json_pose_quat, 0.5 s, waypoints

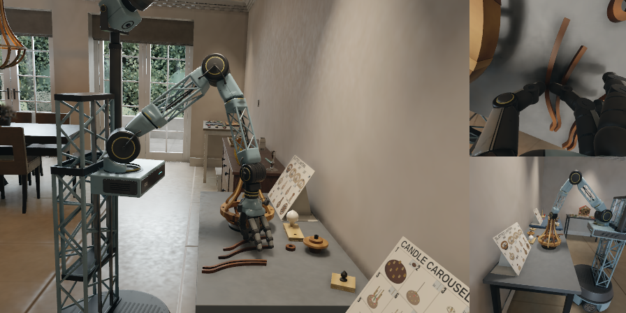R 607 -17 42, 0 0 -100, 67 -75 0, 5, tips 0 -16 175, 30 108 170, 0 12 177, -30 108 169. Base. Camera 655 -1475 674, -8 98 -20, 99 10 5
{"arm": {"position": [0.607, -0.017, 0.042], "rotation": [0.001, -0.934, -0.357, 0.002], "gripper": 0.005, "thumb": [0.000, -0.016, 0.175], "index": [0.030, 0.108, 0.170], "middle": [0.000, 0.012, 0.177], "ring": [-0.030, 0.108, 0.169]}, "base": [0.000, 0.000, 0.000]}

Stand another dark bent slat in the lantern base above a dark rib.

{"arm": {"position": [0.590, -0.078, 0.066], "rotation": [0.000, -0.786, -0.618, 0.001], "gripper": 0.000, "thumb": [0.000, -0.007, 0.172], "index": [0.030, 0.098, 0.175], "middle": [0.000, -0.001, 0.172], "ring": [-0.030, 0.097, 0.176]}}
